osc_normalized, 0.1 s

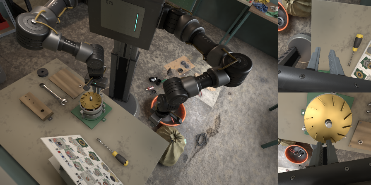R 372 -37 175, 1 0 -100, 6 -100 1, 11. L 480 320 232, 0 -1 -100, 88 -48 1, 22. Base. Camera 860 194 973, -58 0 -81, -25 95 18

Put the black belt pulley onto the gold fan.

[-0.009, -0.044, 0.031, 0.001, -0.003, 0.016, 0.07, 0.000, 0.000, 0.000, 0.000, 0.000, 0.000, 0.60, 0.000, 0.000, 0.000]
